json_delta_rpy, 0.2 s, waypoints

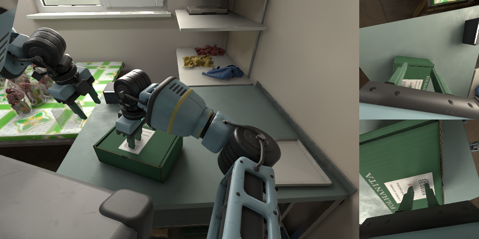R 475 46 92, 4 17 -98, -100 7 -3, 28. L 489 201 182, 26 -2 -97, 96 -8 26, 60. Base. Camera 115 -225 503, 76 24 -61, 30 -95 -1

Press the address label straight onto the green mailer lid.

{"right": {"position": {"x": 0.2, "y": -5.1, "z": 4.0}, "rotation": {"roll": -0.1, "pitch": 1.0, "yaw": -0.1}, "grip": 0.55}, "left": {"position": {"x": 1.6, "y": 0.3, "z": -0.7}, "rotation": {"roll": 0.0, "pitch": 0.1, "yaw": 0.0}}}
